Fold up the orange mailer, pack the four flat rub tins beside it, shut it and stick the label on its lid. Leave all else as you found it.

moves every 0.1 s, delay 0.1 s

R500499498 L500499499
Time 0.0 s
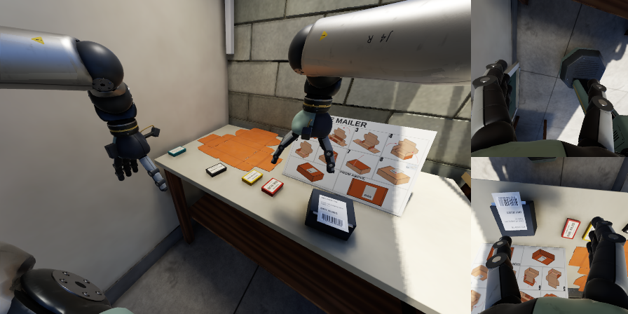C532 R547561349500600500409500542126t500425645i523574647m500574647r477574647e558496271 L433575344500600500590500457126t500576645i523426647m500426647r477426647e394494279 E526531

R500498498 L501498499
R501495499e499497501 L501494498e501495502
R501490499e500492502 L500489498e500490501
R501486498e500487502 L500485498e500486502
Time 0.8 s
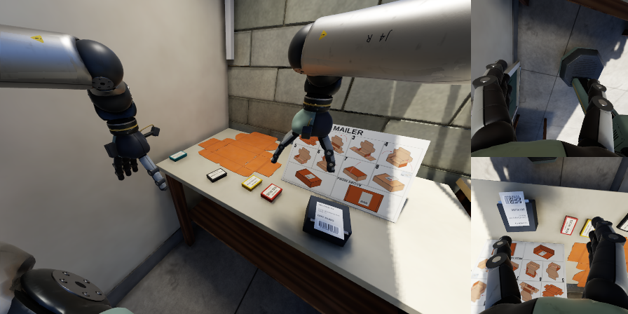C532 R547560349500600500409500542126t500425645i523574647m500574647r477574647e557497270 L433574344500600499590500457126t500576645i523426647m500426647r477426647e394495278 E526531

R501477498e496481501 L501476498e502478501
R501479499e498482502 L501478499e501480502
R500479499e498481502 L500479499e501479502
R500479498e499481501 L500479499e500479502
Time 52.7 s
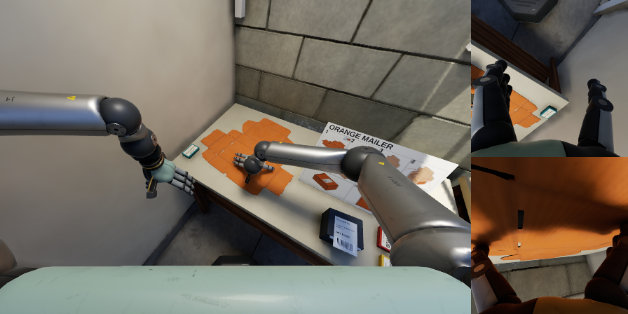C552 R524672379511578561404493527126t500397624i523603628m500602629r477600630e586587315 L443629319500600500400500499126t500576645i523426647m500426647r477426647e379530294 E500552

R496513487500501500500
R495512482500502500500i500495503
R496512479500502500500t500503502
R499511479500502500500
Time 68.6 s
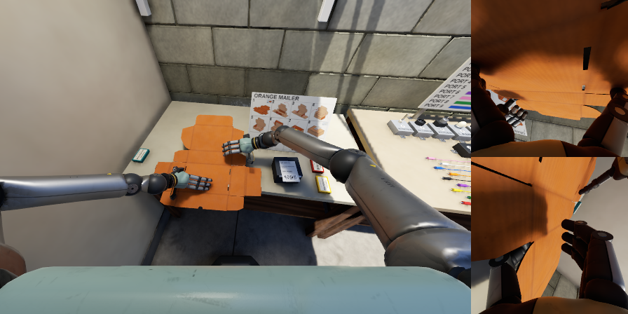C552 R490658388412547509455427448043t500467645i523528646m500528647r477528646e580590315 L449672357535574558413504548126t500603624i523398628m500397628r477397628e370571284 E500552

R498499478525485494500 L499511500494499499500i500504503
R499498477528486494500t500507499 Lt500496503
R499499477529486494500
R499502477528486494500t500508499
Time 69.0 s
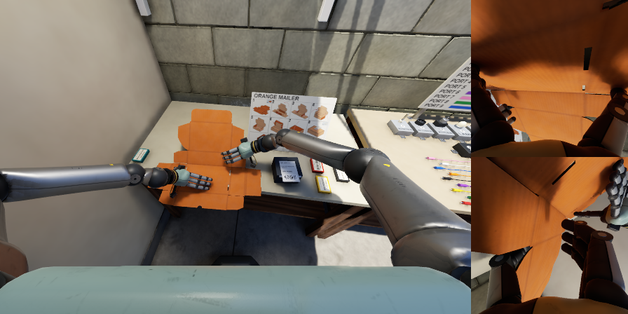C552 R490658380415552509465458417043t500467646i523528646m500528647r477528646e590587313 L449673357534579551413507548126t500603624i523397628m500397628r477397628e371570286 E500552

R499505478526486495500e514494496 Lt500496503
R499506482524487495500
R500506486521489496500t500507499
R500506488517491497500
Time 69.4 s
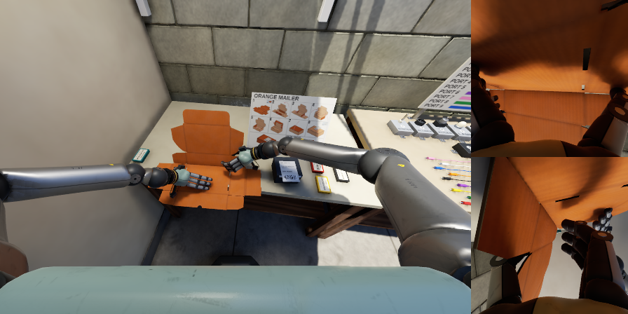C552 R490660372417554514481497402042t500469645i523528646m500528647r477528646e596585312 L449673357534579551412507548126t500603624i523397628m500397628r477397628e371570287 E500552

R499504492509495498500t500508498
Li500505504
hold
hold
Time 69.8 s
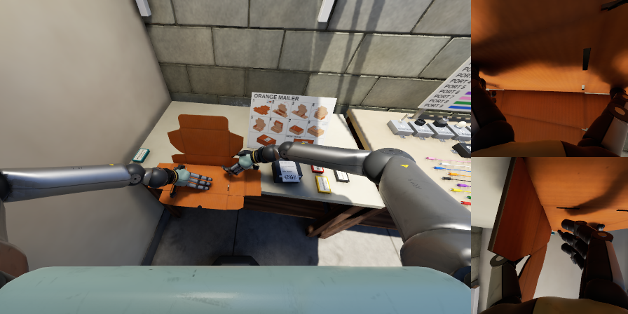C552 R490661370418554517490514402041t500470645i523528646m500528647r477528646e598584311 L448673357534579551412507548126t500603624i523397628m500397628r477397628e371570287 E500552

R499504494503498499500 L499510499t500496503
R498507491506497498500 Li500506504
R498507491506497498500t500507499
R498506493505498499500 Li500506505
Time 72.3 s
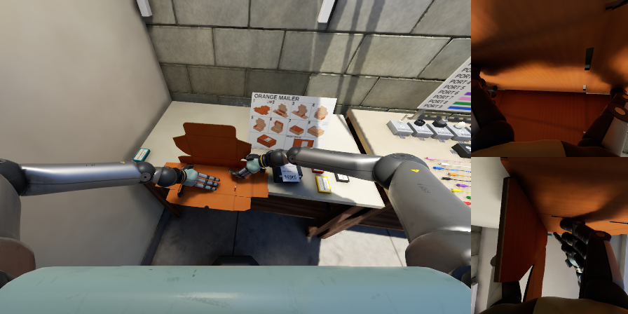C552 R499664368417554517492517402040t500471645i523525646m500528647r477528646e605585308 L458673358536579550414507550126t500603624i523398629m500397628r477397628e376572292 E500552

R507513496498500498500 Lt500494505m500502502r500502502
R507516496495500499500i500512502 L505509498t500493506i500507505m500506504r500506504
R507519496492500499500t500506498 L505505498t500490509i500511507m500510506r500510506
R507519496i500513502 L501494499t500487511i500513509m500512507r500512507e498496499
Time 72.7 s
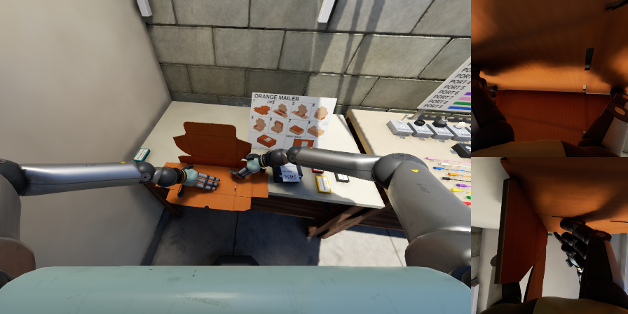C552 R499664368417553515491515401039t500471645i523526646m500528647r477528646e604585308 L458673358536579550414507550126t500603624i523398629m500399630r477399630e376572292 E500552

R507518494497500497500 L495482500501500500500i500513509m500511507r500511507e493488495
Rt500505499 L489473500502505499500t500488509i500512507m500511507r500511507
R508518492i500512502 L484471498502512499500t500489508i500508505m500511507r500511507
Rt500504499i500513502 L481476498503516499500t500489508i500509505m500511507r500511507
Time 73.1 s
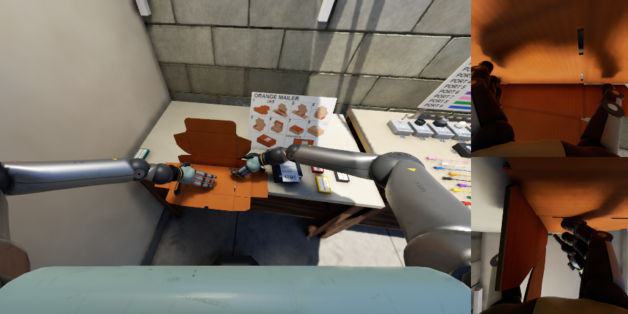C553 R498664368416553512492510401039t500472644i523527646m500528647r477528646e602585308 L455666356538579549416508553126t500592634i523412638m500413639r477413639e372567288 E500552

Ri500513503 L480483498502517499500t500490507i500509506m500511506r500511506
L479486500502518499500t500489507i500511506m500511504r500511504
Rt500504500 L480488502502519499500t500488504i500511504m500511502r500511502
Ri500514503 L481490503502519499500t500489503i500511502m500510501r500510501
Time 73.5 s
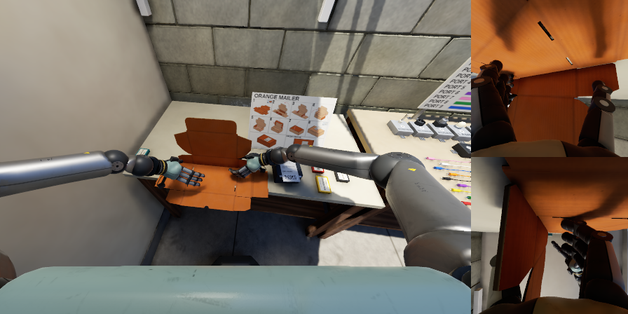C552 R499664368417554512491510401040t500471644i523527646m500528647r477528646e603585308 L447658356551576540432506573126t500581642i523422644m500426646r477426646e366561280 E500552

L482491504502519499500t500491501i500510501m500510500r500510500
L483491507503518499500t500497500i500510500m500510500r500510500
Ri500515503 L484492508503518499500t500497500i500510500m500510500r500510500e506492513
R507518492499500497500 L486493510502519500500t500495500i500511500m500511500r500511500
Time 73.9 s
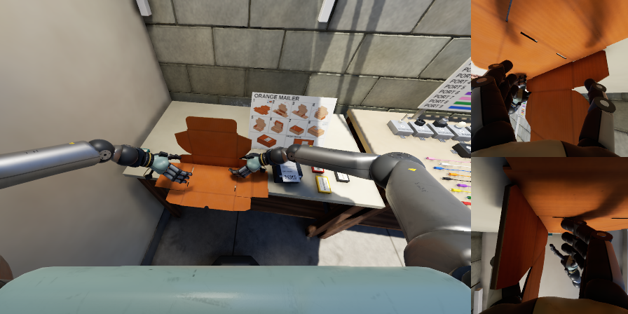C552 R499664368416554513491510401040t500470645i523527646m500528647r477528646e603585308 L438654358562574527456504590113t500570645i523436647m500439647r477439647e366558279 E500552

L488494514502518500500t500491500i500511500m500511500r500511500
L491497522501515499500t500489500i500511500m500512500r500512500
Rt500505499 L495501529501512499500t500489500i500511500m500512500r500512500
Ri500516503 L501509528501508500500t500489499i500511500m500512500r500512500
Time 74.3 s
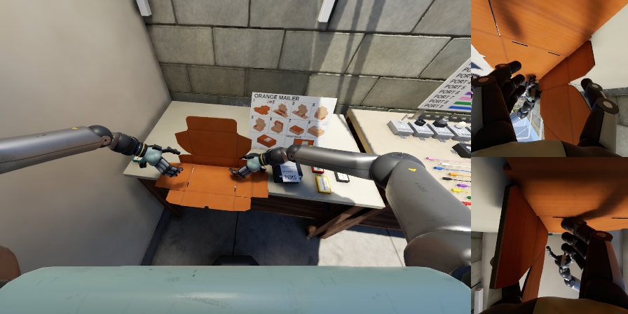C552 R499664368417554513491510401040t500470645i523527646m500528647r477528646e603585308 L432652364568573511482502598092t500562645i523449647m500452647r477452647e372556289 E500552

L505518522t500490499i500512500m500512500r500512500
L506524512t500489500i500512500m500511500r500511500
L505524501500499501500t500489500i500511500m500505500r500505500
L503515489500498503500t500488500i500505500m500504500r500504500
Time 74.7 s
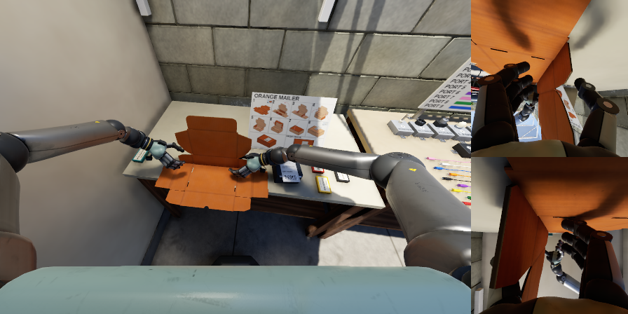C553 R499664368416554513491509401040t500470645i523527647m500528647r477528646e603585308 L433659373568573507489501599067t500551645i523462647m500466647r477466647e381561300 E500552

L502504479500497505500t500489500i500504500
L504499475500495505500t500490500
Ri500516502 L509499475500494504500t500497500i500503500m500502500r500502500
L516499476500493501500t500489498i500506498m500507498r500507498
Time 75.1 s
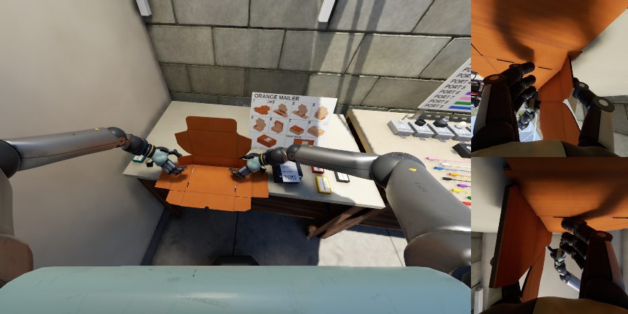C552 R499664368417554512491509401040t500470645i523527647m500528647r477528646e603585308 L434663366564576510484500599053t500540645i523468647m500469647r477469647e377561295 E500552

Ri500517502 L521500480500492498500t500481495i500510497m500511497r500511497
L526501485500491496500t500481496i500509498e493506490
L530501490501490495500t500484497i500510499m500510499r500510499e496507493
L531500498502491495500t500505502i500493502m500492502r500492502
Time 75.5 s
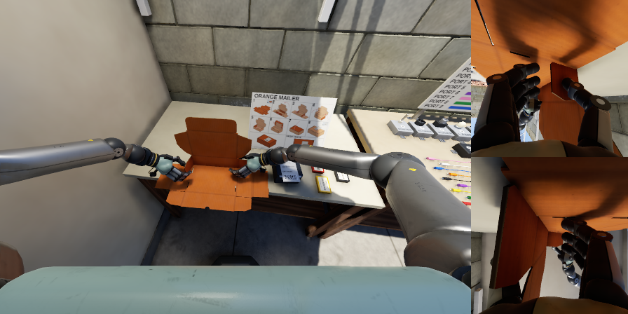C552 R499664368417554512491509401040t500471645i523527646m500528647r477528646e603585308 L443663358563575518472501596031t500527643i523477644m500478644r477478644e371562288 E500552

Ri500517503 L532501505503491494500t500510503
L528501514502492495500t500513504
Ri500517503 L523498516502492497500t500511503
Rt500505498 L512483501
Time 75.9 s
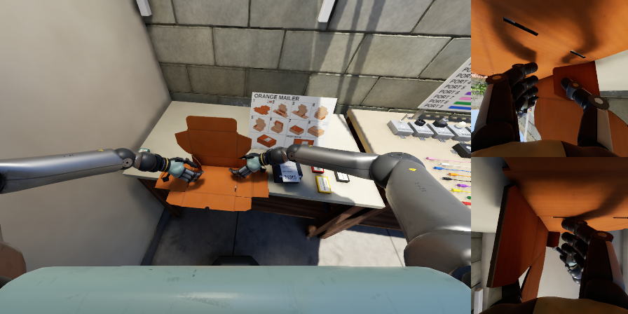C552 R499664368417554512491509401040t500470645i523528646m500528647r477528646e603585308 L455663360566569529459501591040t500530644i523472646m500472646r477472646e372566288 E500552

L502470479503501501500
L502473465509508506500
L508486457515514511500t500501500e487488481
Rt500506499 L513496457518517514500t500497499
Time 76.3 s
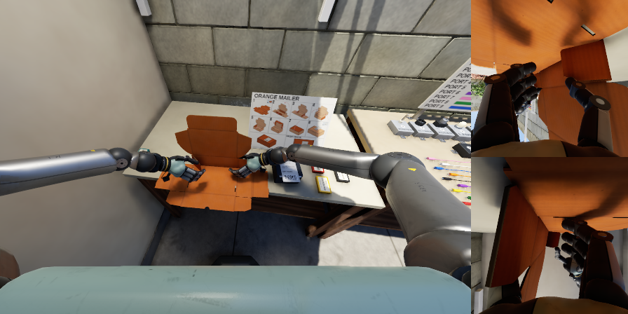C552 R499664368417554512491509401041t500469645i523528646m500528647r477528646e603585308 L458654354564569533460493591048t500537646i523470646m500471646r477471646e367563282 E500552

L514501459519518515500t500495498
Rt500507499 L514504459519519515500
Ri500518503 L514504458520519515500t500497499
L514504458520519515500
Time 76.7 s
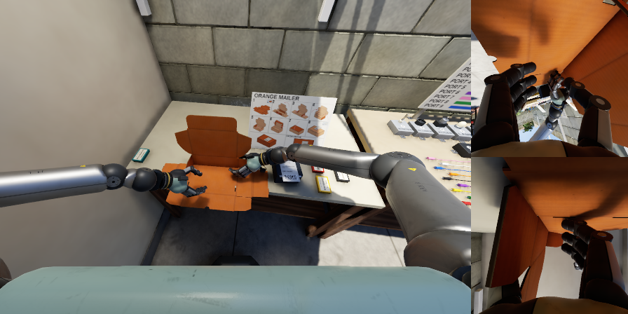C552 R499664368417554512491509401041t500470645i523528646m500528647r477528646e603585308 L463653335558572537491460591045t500533645i523470646m500471646r477471646e364561276 E500552

L514504458520518515500
L514506459520518515500
L515510461519518514500e501523492
L515522471514513511500e506533497
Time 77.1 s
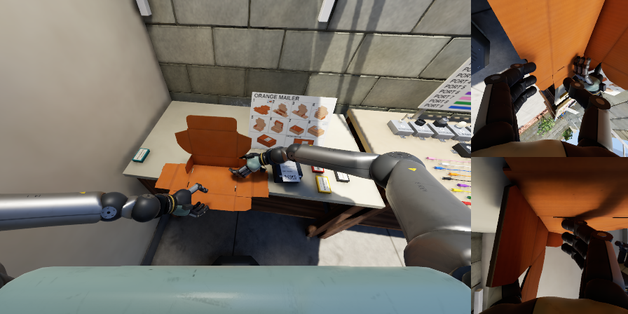C552 R499664368417554512491509401041t500470645i523528646m500528647r477528646e603585308 L469655317553573544526437573044t500532645i523470646m500471646r477471646e363566272 E500552

Rt500507499 L514535482508508507500
Rt500507499 L513542492504504503500
Rt500507498 L511540497
Rt500507498 L507525499
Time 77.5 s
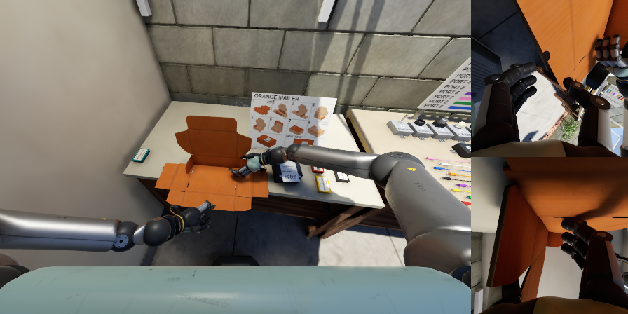C552 R499664368417554512491509401040t500470645i523528647m500528647r477528646e603585309 L475669308551572547543431559044t500532645i523470646m500471646r477471646e368581274 E500552

Lr500499500
hold
hold
R506518491504500497500 L507494516
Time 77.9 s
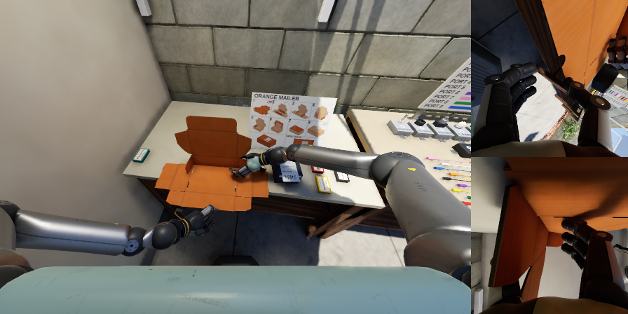C552 R499664368417554512491509401040t500471645i523528647m500528647r477528646e603585308 L476675308551572547543431558044t500532645i523470646m500471646r477470646e371586275 E500552

R506518490508500497500 L513487531500499500500
L512479528498498501500
R506519492 L507473517495499501500
R506519492501500497500 L504471514494500500500e499474515
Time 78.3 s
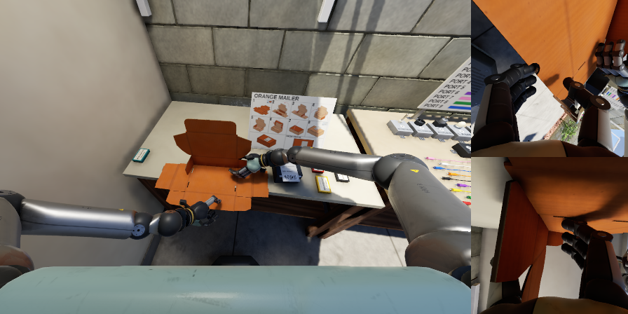C552 R499664368417553516491516402040t500471645i523528647m500528647r477528646e604585307 L480670317550572547542432560044t500532645i523470646m500471646r477470646e372583281 E500552

Ri500518503 L503471517493500500500m500501500
L503474523492500500500i500504500m500503500
L503478529492499501500i500507499m500505499
L503485532492499501500i500510499
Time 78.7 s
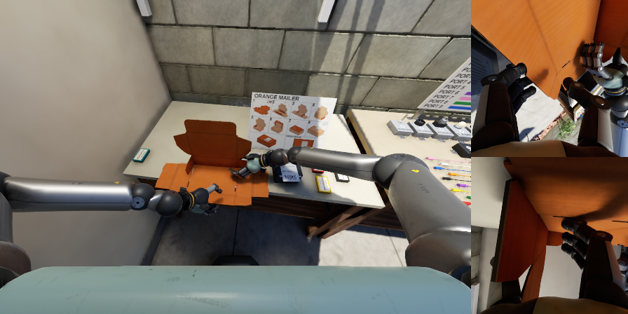C552 R499664368417553516491516402040t500471645i523528647m500528647r477528646e604585308 L481659323550577539542438567048t500532645i523463647m500467647r477470646e373573288 E500552

Rt500505499 L504491535492500501500i500512498m500505499
Ri500519503 L504501535492501501500i500513498m500502500
L503509534492500501500i500513498m500500501
L502517529491500501500i500512499m500498500e520501520
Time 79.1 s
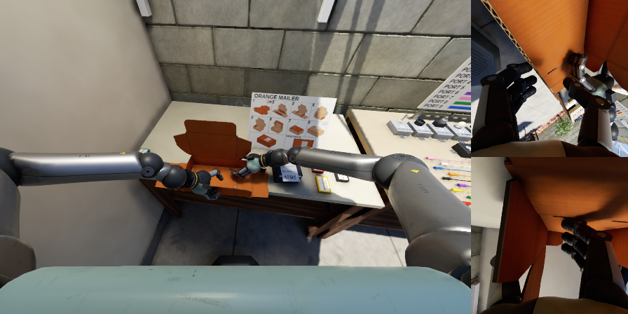C552 R499664368417553516491516402040t500471645i523527647m500528647r477528646e604586308 L482656336549582529543448574043t500532645i523466646m500472646r477470646e378567297 E500552

L502521524492500500500m500499500e520503518
L502515516495500500500i500510500m500499500e513504511
Ri500520503 L502510509500501500500e504505503
L501498492508501498500i500507503e489503489
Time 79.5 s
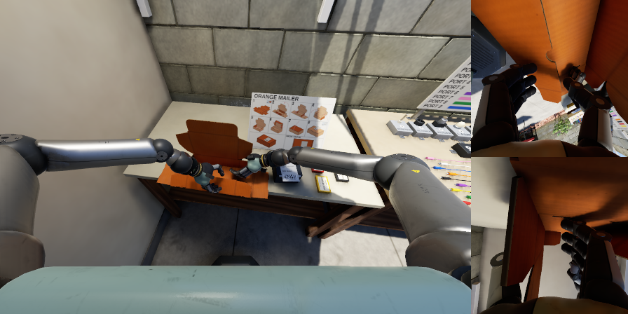C552 R500664369417553517491517402040t500471645i523526646m500528647r477528646e604586308 L482660345547586518543459581044t500532645i523472643m500470646r477470646e385566305 E500552

Ri500522503 L497487476514500497500i500506503
Rt500504499 L485487464512495493500i500504502
Ri500520502 L471493462505490489500i500501501
L459498467496488490500i500497501
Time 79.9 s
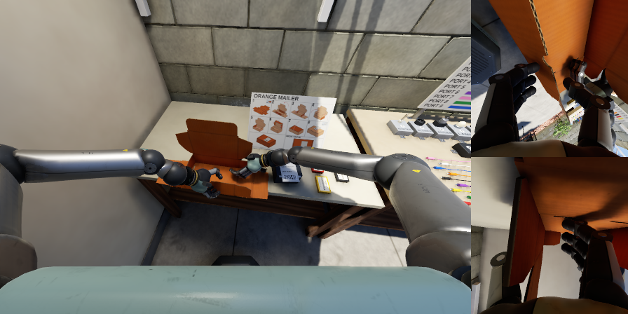C552 R499664368417553516491516402039t500471645i523529646m500528647r477528646e604585307 L479656335549582531539448576044t500532645i523476647m500470647r477470646e375567293 E500552

L454500476487489492500i500494500
L452499483480492494500i500494499
Rt500504499 L450498488476493496500
Ri500520503 L450497489474494497500
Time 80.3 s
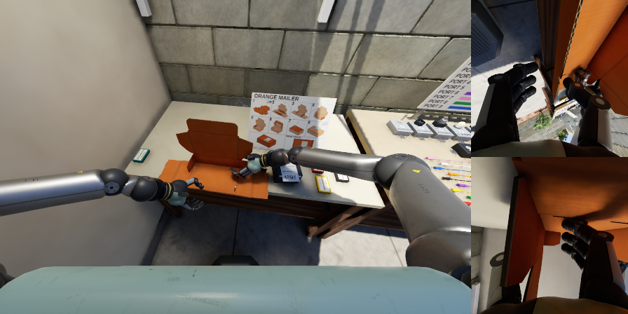C552 R500664368417553517491517402040t500471645i523528646m500528647r477528646e605585307 L460656324554580526519458589044t500532645i523472647m500470647r477470646e362564271 E500552

L450499490474494498500i500499500
L453504493478495498500
L458512498482496498500e501498505
Rt500503500e497505500 L468524505489498499500e505502514
